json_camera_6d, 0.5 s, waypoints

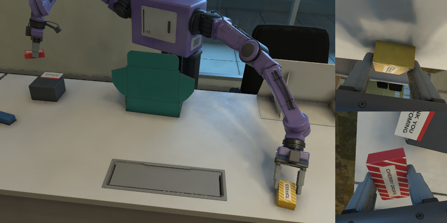R -617 -276 1420, -28 85 45, 34 53 -78, 49. L 378 242 964, -24 94 -23, 95 19 -23, 58. Base. Camera 1483, 4 -84 -55
{"right": {"position": [-0.617, -0.276, 1.420], "rotation": [0.898, 0.067, 0.435, 0.338, 0.526, -0.780], "gripper": 0.049}, "left": {"position": [0.378, 0.242, 0.964], "rotation": [0.172, 0.280, 0.944, 0.954, 0.190, -0.230], "gripper": 0.058}, "base": [0.000, 0.000, 0.000]}

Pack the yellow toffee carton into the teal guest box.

{"right": {"position": [-0.617, -0.276, 1.420], "rotation": [0.898, 0.068, 0.435, 0.338, 0.526, -0.780], "gripper": 0.047}, "left": {"position": [0.377, 0.241, 0.964], "rotation": [0.168, 0.279, 0.946, 0.956, 0.187, -0.225], "gripper": 0.052}, "base": [0.000, 0.000, 0.000]}
